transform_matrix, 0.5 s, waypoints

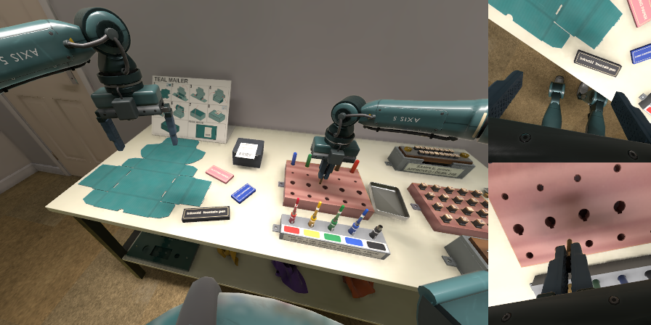R 470 -337 125, 1 0 -100, -38 -92 0, 6. L 506 139 281, 0 0 -100, 0 -100 0, 110. Base. Camera 113 -16 514, 76 -14 -64, -19 -98 0
right matrix: 0.924 -0.383 0.009 0.470 -0.383 -0.924 0.000 -0.337 0.008 -0.003 -1.000 0.125; gripper: 0.006
left matrix: 1.000 0.001 0.000 0.506 0.001 -1.000 -0.001 0.139 0.000 0.001 -1.000 0.281; gripper: 0.110
base: 0.000 0.000 0.000

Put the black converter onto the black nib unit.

right matrix: 0.924 -0.384 0.002 0.345 -0.384 -0.924 0.000 -0.393 0.002 0.000 -1.000 0.139; gripper: 0.000
left matrix: 1.000 0.001 0.001 0.506 0.001 -1.000 0.000 0.139 0.001 0.000 -1.000 0.281
